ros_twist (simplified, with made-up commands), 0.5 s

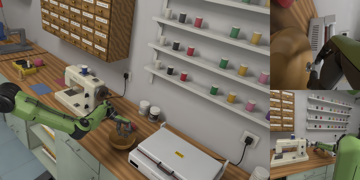R 290 -716 83, -65 -26 -71, 30 -95 7, 9, tips 18 30 107, 18 62 109, 6 45 64, -10 42 57. Camera -728 -587 984, 86 -12 -49, -6 -99 13

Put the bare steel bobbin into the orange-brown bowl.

twist: {linear: {x: 0.001, y: -0.003, z: -0.071}, angular: {x: 0.00, y: 0.00, z: 0.33}}
gripper: {position: 0.000}
thumb: {thumb_x: 0.000, thumb_y: 0.000, thumb_z: 0.000}
index: {index_x: 0.000, index_y: 0.000, index_z: 0.000}
middle: {middle_x: 0.000, middle_y: 0.000, middle_z: 0.000}
ring: {ring_x: 0.000, ring_y: 0.000, ring_z: 0.000}
